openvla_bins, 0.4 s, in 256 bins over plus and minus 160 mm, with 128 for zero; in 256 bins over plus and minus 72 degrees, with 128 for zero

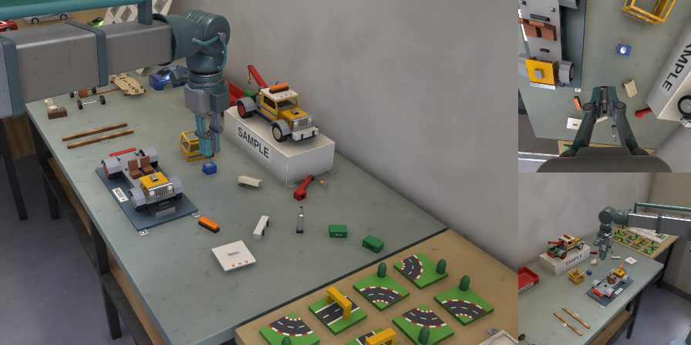R -98 -52 1060, 0 85 53, 70 -37 61, 10. Base. Camera 620, 1 -85 -53

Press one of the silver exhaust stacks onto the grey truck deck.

54 118 143 128 141 137 0 128 128 128
